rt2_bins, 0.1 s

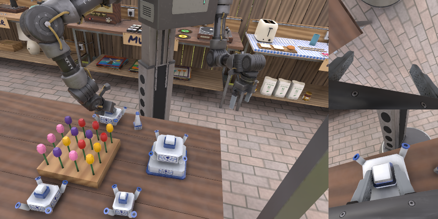R 82 -408 80, -45 54 -71, 76 65 0, 40. L 440 124 154, 0 0 -100, 0 100 0, 110. Camera 882 -688 691, -64 50 -59, 57 82 7

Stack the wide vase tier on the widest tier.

0 129 128 143 128 128 128 186 128 128 128 128 128 128 0
